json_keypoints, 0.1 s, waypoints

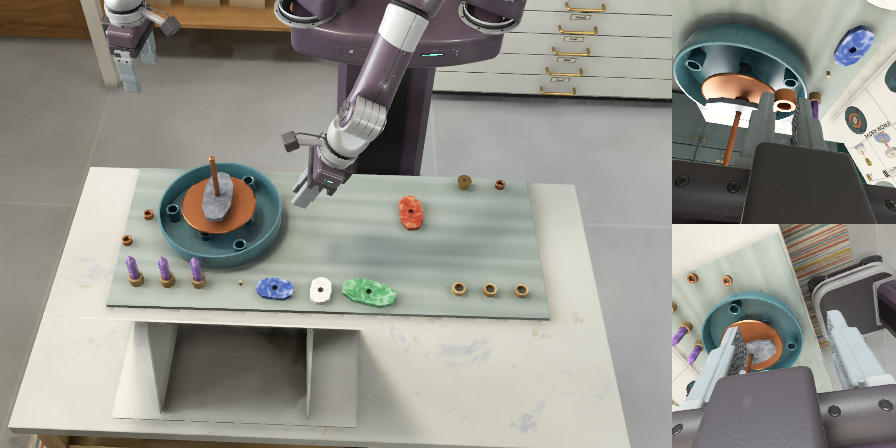R 266 -487 1031, 0 0 -100, -98 18 0, 73. L 459 -177 918, 0 -46 -89, 100 1 0, 19. Base. Camera 1348 -105 1972, -62 -1 -79, -3 100 2
{"right": {"points": [266.5, -486.4, 1150.6, 311.8, -495.3, 1030.4, 220.0, -478.6, 1030.8]}, "left": {"points": [458.9, -121.9, 1024.6, 478.7, -176.7, 917.9, 439.9, -177.2, 918.0]}, "base": [0.0, 0.0, 0.000]}

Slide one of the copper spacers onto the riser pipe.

{"right": {"points": [266.4, -486.1, 1150.7, 312.1, -494.5, 1030.6, 220.1, -478.5, 1030.8]}, "left": {"points": [448.2, -147.7, 1035.3, 458.7, -203.2, 928.9, 438.6, -203.5, 929.0]}}
